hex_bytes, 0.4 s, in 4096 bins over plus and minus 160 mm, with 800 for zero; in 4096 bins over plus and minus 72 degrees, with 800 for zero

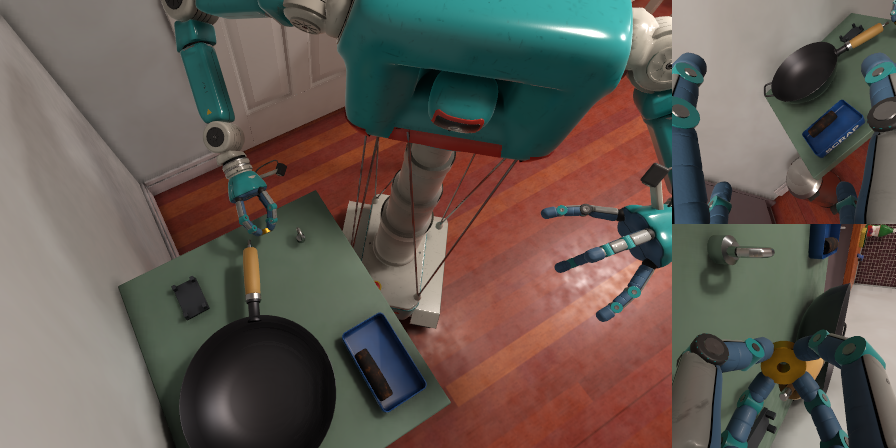R -147 809 372, 40 41 -82, -48 -67 -57, 24, tips 0 -19 121, 19 0 121, 0 18 121, -19 0 121. L 327 510 188, -90 34 -29, -34 -13 93, 126, tips 0 73 123, 73 0 123, 0 -73 123, -73 0 123. Camera 881, 1 90 43, 100 -1 0

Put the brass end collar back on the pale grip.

6D28336ED56185E878EEE8008008008008008008008008008008008008008057FD800800800000800800800800800800800800800800800800
